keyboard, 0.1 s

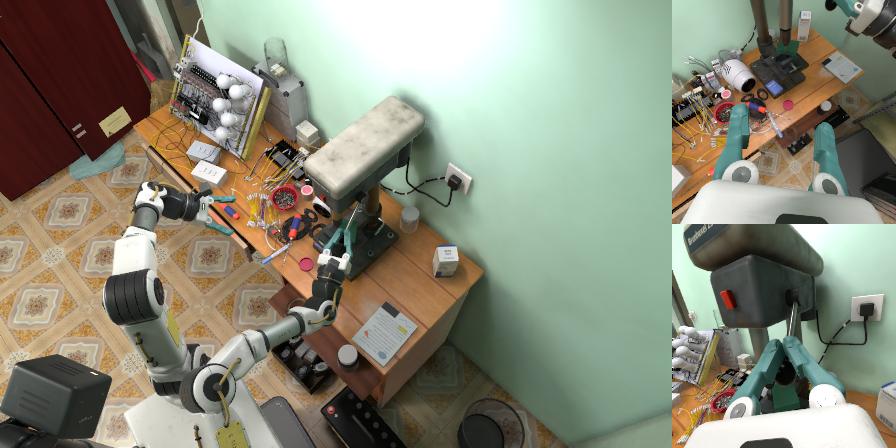R -22 1061 601, 30 -25 92, 93 -12 -33, 0. L -308 1056 658, 79 61 13, -2 23 -97, 72. Camera 2056, -3 86 51, 100 4 0

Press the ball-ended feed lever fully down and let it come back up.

R> a4 r8 s3 k2 q2 j2 L> d1
